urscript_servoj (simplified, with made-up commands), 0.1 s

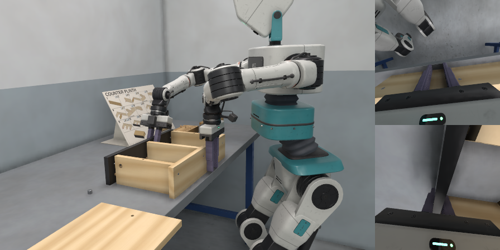R joints 83 27 -97 83 -95 57 -3, 564 -49 30, 20 31 -93, -86 52 -1, 18. L joints 89 29 -107 123 -101 76 64, 325 84 17, 1 -1 -100, 51 86 0, 36. Torso joints 320. Base. Camera 481 1179 420, -6 -98 -21, -100 7 -3
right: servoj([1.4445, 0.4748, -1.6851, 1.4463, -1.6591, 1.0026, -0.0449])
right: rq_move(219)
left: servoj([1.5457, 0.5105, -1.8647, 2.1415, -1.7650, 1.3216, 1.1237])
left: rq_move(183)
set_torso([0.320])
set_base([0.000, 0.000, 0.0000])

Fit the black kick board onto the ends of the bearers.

right: servoj([1.4539, 0.4695, -1.6991, 1.5080, -1.6880, 1.0005, 0.0163])
right: rq_move(254)
left: servoj([1.5455, 0.4800, -1.8490, 2.0701, -1.7381, 1.3265, 1.1039])
left: rq_move(182)
